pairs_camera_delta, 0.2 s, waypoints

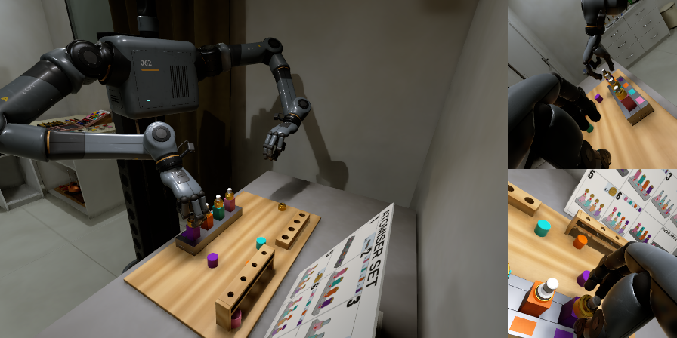R -164 127 657, -4 91 40, 72 30 -63, 35, tips 16 21 123, 26 72 124, 6 73 124, -13 40 66. L 66 -46 881, -21 97 12, 51 1 86, 36, tips 17 -20 123, 26 -73 125, 6 -72 124, -13 -40 67. Camera 493, 4 -91 -40

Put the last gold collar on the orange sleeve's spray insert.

R: position x=+24 y=-39 z=-10 rotation rx=+0.2 ry=-4.8 rz=-2.2 grip=+2 thumb thumb_x=+0 thumb_y=-1 thumb_z=+0 index index_x=+0 index_y=+0 index_z=+0 middle middle_x=+0 middle_y=+1 middle_z=+1 ring ring_x=+0 ring_y=+0 ring_z=+0 | L: position x=-1 y=+0 z=+0 rotation rx=+0.0 ry=+0.4 rz=+0.1 grip=-1 thumb thumb_x=+0 thumb_y=+0 thumb_z=+0 index index_x=+0 index_y=+0 index_z=+0 middle middle_x=+0 middle_y=+2 middle_z=+0 ring ring_x=+0 ring_y=+0 ring_z=+0
